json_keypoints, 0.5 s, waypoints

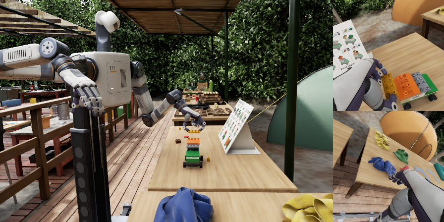R 360 -451 356, 0 0 -100, 100 0 0, 96, tips 15 -12 123, 21 106 124, 4 106 125, -13 107 122, -28 104 102. L 465 185 155, 14 -33 -94, -92 -39 0, 35, tips 15 -13 112, 16 -81 113, 6 -45 63, -10 -43 56, -22 -41 51. Base. Camera 967 -1036 468, -47 87 -15, 88 47 -4
{"right": {"points": [359.7, -450.6, 476.2, 301.6, -450.6, 356.3, 417.6, -450.7, 356.2], "thumb": [15.0, -12.0, 123.1], "index": [21.1, 105.7, 124.2], "middle": [4.0, 106.3, 125.3], "ring": [-12.5, 106.7, 121.6], "little": [-28.1, 104.4, 102.2]}, "left": {"points": [448.6, 223.6, 267.4, 439.4, 173.9, 155.1, 490.3, 195.2, 155.1], "thumb": [15.4, -12.8, 112.4], "index": [15.5, -81.3, 113.0], "middle": [6.3, -44.6, 63.4], "ring": [-10.0, -42.9, 56.0], "little": [-22.2, -41.4, 50.7]}, "base": [0.0, 0.0, 0.000]}

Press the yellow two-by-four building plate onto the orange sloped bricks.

{"right": {"points": [359.0, -450.4, 476.3, 301.0, -450.4, 356.3, 417.0, -450.4, 356.3]}, "left": {"points": [457.9, 209.8, 268.1, 452.5, 162.5, 156.2, 490.3, 174.9, 156.1], "thumb": [16.2, -23.6, 110.9], "index": [16.7, -70.4, 110.9], "middle": [6.3, -44.7, 63.4], "ring": [-10.1, -43.0, 55.9], "little": [-21.8, -41.4, 50.6]}, "base": [0.0, 0.2, 0.000]}
